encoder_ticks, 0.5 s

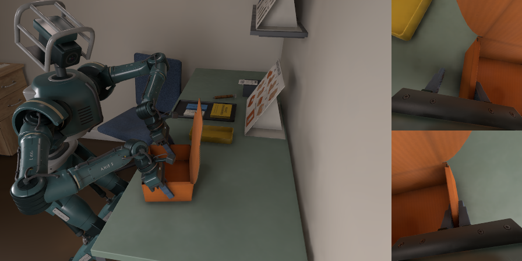R joints 73 65 -74 115 66 -72 40, 502 -269 817, 46 9 -88, 20 -98 1, 10. L joints 106 9 -109 105 74 -77 107, 459 -11 820, 47 6 -88, 13 -99 0, 55. Torso joints 245. Base. Camera 693 -1021 1506, -12 86 -50, 99 13 0
2879,2783,1212,3356,2800,1229,2499,10,3258,2153,804,3245,2886,1177,3266,55,245,0,0,2048

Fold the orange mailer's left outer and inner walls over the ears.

2904,2765,1182,3331,2822,1209,2523,8,3239,2134,814,3194,2915,1181,3235,8,244,0,0,2048
